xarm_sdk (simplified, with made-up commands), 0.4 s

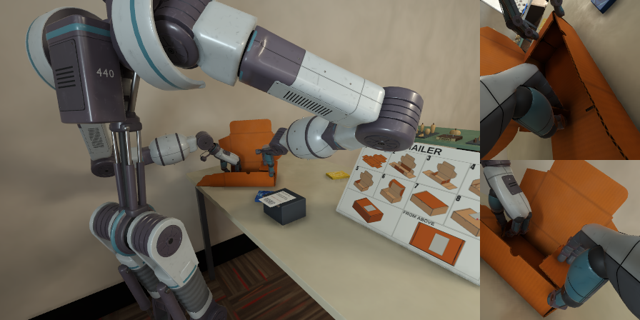R 588 -113 90, 28 21 -94, 75 56 35, 69, tips 19 15 155, 29 102 155, 6 108 154. L 596 107 23, 33 17 -93, -47 88 0, 0, tips 20 -46 152, 26 -63 152, 6 -63 154. Base. Camera -433 -581 481, 82 50 -29, 50 -86 -9
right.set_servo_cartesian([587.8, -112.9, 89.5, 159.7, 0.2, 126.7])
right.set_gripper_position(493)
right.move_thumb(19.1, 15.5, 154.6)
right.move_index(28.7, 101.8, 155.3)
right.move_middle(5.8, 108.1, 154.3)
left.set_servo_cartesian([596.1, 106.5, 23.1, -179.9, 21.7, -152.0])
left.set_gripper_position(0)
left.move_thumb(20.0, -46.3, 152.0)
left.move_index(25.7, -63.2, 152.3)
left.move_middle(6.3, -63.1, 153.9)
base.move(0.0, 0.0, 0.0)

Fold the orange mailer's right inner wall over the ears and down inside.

right.set_servo_cartesian([589.5, -110.0, 84.5, 162.8, -0.3, 129.4])
right.set_gripper_position(495)
right.move_thumb(21.8, 12.0, 153.9)
right.move_index(29.3, 100.6, 154.7)
right.move_middle(5.8, 102.3, 154.3)
left.set_servo_cartesian([596.0, 109.6, 5.0, -180.6, 21.2, -152.3])
left.set_gripper_position(4)
left.move_thumb(25.0, -74.3, 140.5)
left.move_index(28.4, -48.0, 145.8)
left.move_middle(6.8, -53.5, 149.0)
base.move(0.0, -0.1, 0.0)
